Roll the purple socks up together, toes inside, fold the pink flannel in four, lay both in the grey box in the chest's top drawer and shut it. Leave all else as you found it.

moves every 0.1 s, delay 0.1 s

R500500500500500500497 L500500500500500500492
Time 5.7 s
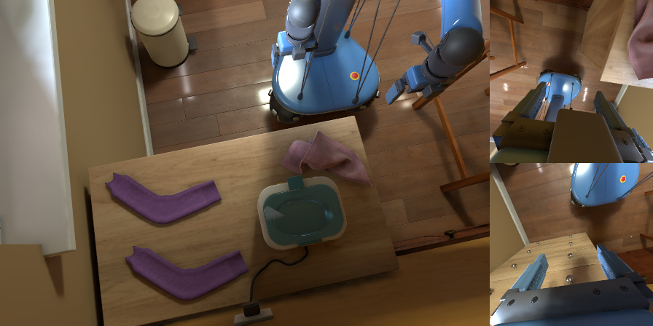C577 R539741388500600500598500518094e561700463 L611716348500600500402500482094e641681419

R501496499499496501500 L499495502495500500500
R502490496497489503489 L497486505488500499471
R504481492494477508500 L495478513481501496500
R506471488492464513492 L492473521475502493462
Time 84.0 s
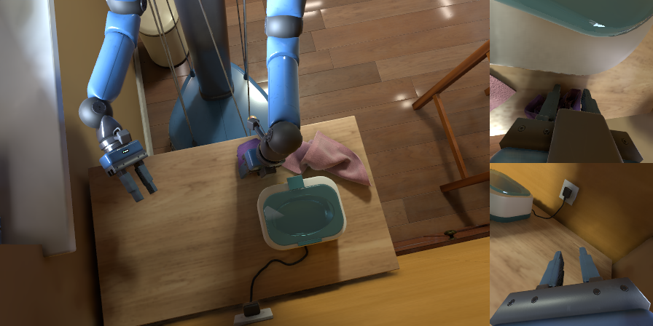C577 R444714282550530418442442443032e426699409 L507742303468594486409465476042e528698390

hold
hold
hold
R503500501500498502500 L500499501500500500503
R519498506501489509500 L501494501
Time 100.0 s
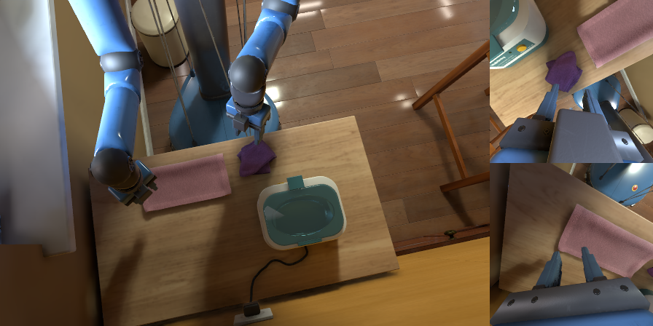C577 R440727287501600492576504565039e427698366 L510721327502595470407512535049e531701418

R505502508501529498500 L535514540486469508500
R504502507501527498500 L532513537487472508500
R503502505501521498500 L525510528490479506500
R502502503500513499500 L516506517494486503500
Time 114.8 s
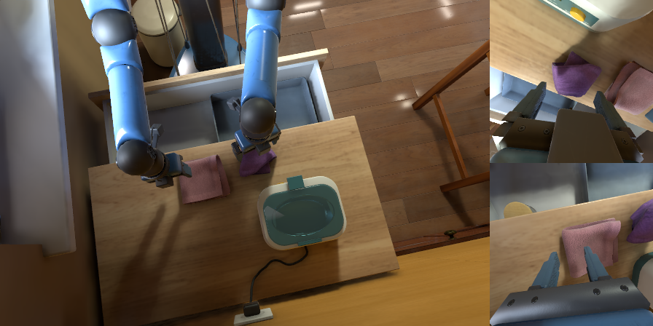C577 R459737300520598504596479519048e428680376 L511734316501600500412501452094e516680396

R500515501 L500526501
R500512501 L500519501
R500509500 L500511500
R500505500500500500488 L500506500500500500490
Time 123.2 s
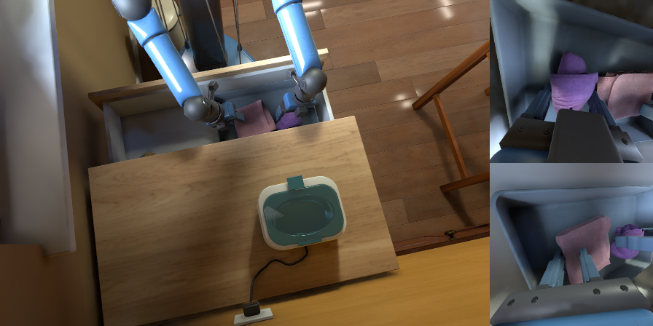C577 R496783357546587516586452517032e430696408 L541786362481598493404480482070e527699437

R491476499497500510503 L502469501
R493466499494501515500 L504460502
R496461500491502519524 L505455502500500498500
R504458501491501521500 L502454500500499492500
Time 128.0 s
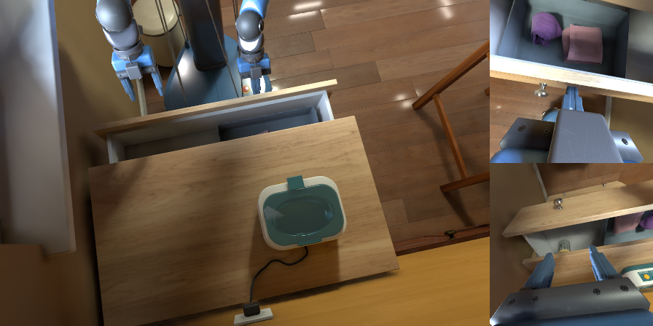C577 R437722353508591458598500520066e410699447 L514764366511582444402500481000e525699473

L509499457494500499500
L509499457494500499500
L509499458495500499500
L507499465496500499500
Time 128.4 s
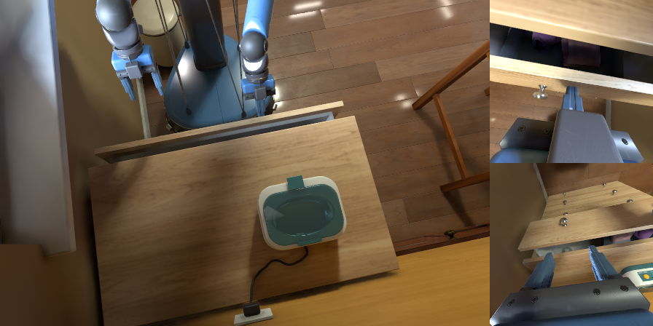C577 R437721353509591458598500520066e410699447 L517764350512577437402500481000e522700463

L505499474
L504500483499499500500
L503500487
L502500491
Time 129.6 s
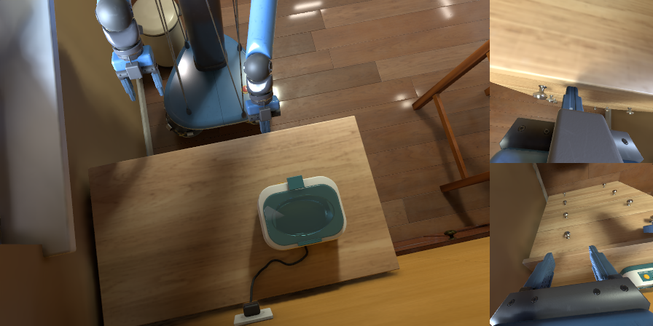C577 R437722353509591458598500520066e410699447 L520764334513574434402499480000e520701450

L500500501500500500510
L499497505501500500509
L498493512503500500528
L496488522505500501500
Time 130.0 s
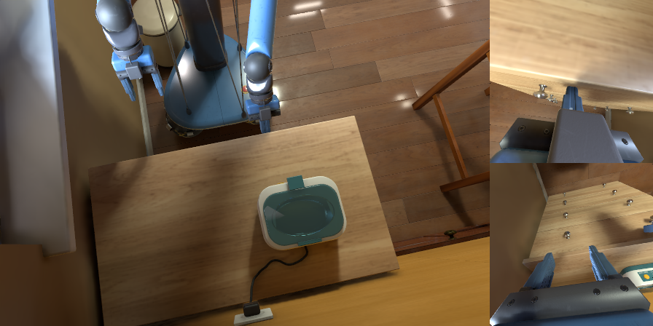C577 R437722353509591458598500520066e410699447 L520763336513575435402500480009e521701452

L495482531507500502540
L498475535509500502537
L503470535509500502540
L508465534509500502529
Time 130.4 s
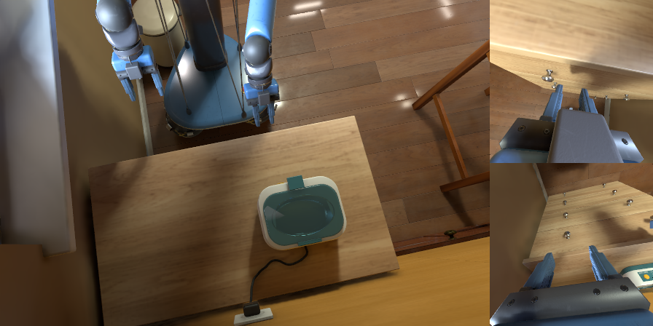C577 R437722353509591458598500520066e410699447 L519754349511582444402500480048e522700463

L512462532508500501532
L514462530508500501500
L513465527508500501511
L509474520505500501500
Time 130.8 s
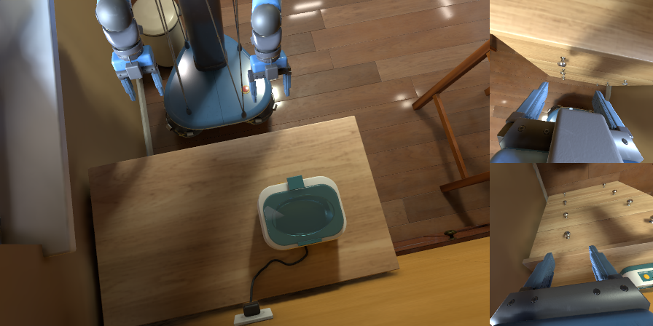C577 R437722353509591458598500520066e410699447 L524738363509589454402500480093e521699469

L506484513503500501500
L503493506
L502498501
hold
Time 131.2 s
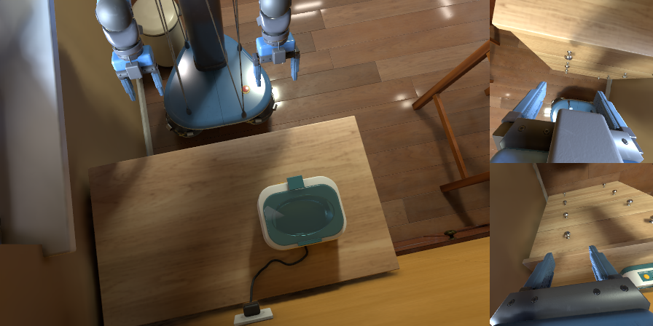C577 R437722353509591458598500520066e410699447 L526732368508590458402499481094e521699470

hold
hold
hold
hold
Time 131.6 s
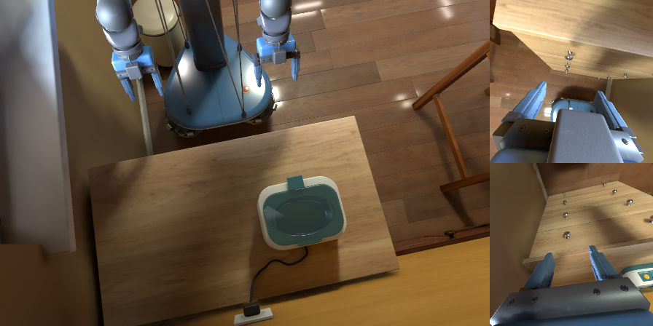C577 R437722353509591458598500520066e410699447 L526732368508590458402500480094e521699470

hold
hold
hold
hold
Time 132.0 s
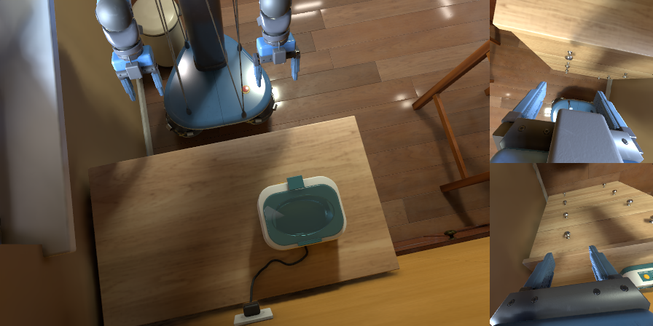C577 R437722353509591458598500520066e410699447 L526732368508590458402500480094e521699470

hold
hold
hold
hold
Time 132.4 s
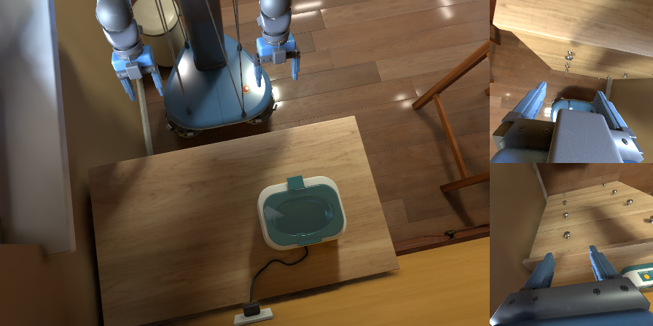C577 R437722353509591458598500520066e410699447 L526732368508590458402500480094e521699470

done
